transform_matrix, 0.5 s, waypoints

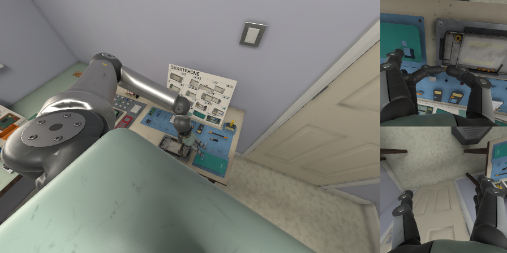R 396 -399 1214, 0 0 -100, 0 100 0, 126, tips 0 -75 145, 23 74 147, 0 74 147, -23 74 147. L 349 200 820, 3 -12 -99, -18 98 -12, 6, tips 0 13 129, 23 -83 142, 0 -11 131, -23 -86 142. Base. Head 33 58. Camera 111 37 1503, 44 29 -85, 55 -84 0
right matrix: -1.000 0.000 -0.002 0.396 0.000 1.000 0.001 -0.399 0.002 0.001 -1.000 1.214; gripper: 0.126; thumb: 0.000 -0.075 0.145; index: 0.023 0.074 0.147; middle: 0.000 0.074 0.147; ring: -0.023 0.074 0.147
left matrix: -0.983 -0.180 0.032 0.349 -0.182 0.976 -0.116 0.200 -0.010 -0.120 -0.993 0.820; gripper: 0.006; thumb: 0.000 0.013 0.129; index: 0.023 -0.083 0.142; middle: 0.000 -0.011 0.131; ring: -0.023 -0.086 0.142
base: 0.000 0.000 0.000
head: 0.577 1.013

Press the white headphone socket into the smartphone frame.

right matrix: -1.000 0.000 -0.002 0.396 0.000 1.000 0.000 -0.398 0.002 0.000 -1.000 1.214
left matrix: -0.983 -0.180 0.031 0.349 -0.182 0.976 -0.119 0.201 -0.009 -0.122 -0.992 0.821; gripper: 0.000; thumb: 0.000 0.010 0.127; index: 0.023 -0.082 0.142; middle: 0.000 -0.005 0.128; ring: -0.023 -0.091 0.138
